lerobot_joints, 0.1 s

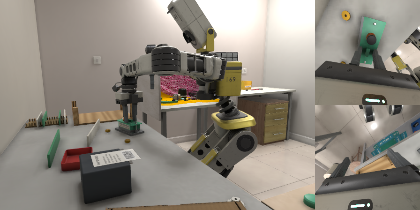R joints 100 52 -76 129 -71 103 -99, 309 -171 915, 0 0 -100, 0 100 0, 110. L joints 99 50 -101 114 -86 84 12, 402 189 802, 0 0 -100, -78 -63 0, 32. Torso joints 260. Base. Camera 284 1124 1022, 0 -99 -17, -100 1 -2
{"right_j1.pos": 100.3, "right_j2.pos": 51.8, "right_j3.pos": -76.0, "right_j4.pos": 129.5, "right_j5.pos": -70.7, "right_j6.pos": 102.7, "right_j7.pos": -99.4, "right_grip.pos": 100, "left_j1.pos": 98.9, "left_j2.pos": 49.6, "left_j3.pos": -101.2, "left_j4.pos": 113.6, "left_j5.pos": -86.4, "left_j6.pos": 83.6, "left_j7.pos": 12.3, "left_grip.pos": 29, "t1.pos": 259.9, "forward.pos": 0.0, "left.pos": 0.0, "turn_left.pos": 0.0}

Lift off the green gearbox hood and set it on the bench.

{"right_j1.pos": 100.3, "right_j2.pos": 51.8, "right_j3.pos": -76.0, "right_j4.pos": 129.5, "right_j5.pos": -70.7, "right_j6.pos": 102.7, "right_j7.pos": -99.4, "right_grip.pos": 100, "left_j1.pos": 98.9, "left_j2.pos": 49.6, "left_j3.pos": -101.2, "left_j4.pos": 113.6, "left_j5.pos": -86.4, "left_j6.pos": 83.6, "left_j7.pos": 12.8, "left_grip.pos": 5, "t1.pos": 259.9, "forward.pos": 0.0, "left.pos": 0.0, "turn_left.pos": 0.0}
